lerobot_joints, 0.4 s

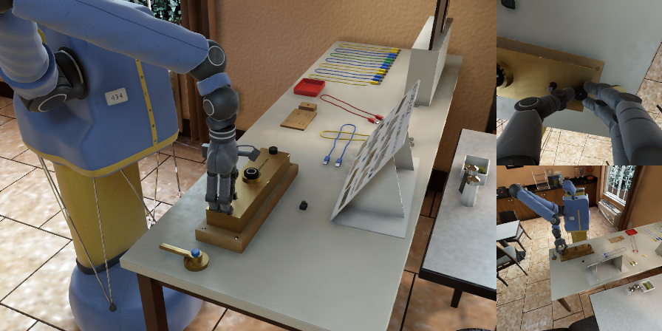R joints 137 25 -133 116 -55 29 -122, 681 -124 107, 0 0 -100, 44 -90 0, 13, tips 0 -19 176, 15 17 177, -15 17 178. Torso joints 487. Base. Camera 1393 -814 816, -58 63 -52, 74 67 -1
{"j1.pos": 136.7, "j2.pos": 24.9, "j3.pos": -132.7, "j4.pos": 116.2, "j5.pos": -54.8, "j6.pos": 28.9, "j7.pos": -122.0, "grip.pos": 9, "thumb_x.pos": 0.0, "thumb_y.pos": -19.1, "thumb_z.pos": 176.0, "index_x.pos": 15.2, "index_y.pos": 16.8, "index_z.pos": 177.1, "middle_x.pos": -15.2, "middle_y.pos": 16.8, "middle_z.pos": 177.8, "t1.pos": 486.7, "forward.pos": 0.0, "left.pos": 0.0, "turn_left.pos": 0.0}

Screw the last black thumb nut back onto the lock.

{"j1.pos": 134.2, "j2.pos": 26.6, "j3.pos": -128.8, "j4.pos": 115.6, "j5.pos": -59.3, "j6.pos": 28.1, "j7.pos": -77.4, "grip.pos": 0, "thumb_x.pos": 0.0, "thumb_y.pos": -11.5, "thumb_z.pos": 173.2, "index_x.pos": 15.2, "index_y.pos": 12.8, "index_z.pos": 175.7, "middle_x.pos": -15.2, "middle_y.pos": 10.4, "middle_z.pos": 175.2, "t1.pos": 485.4, "forward.pos": 0.0, "left.pos": 0.0, "turn_left.pos": 0.0}
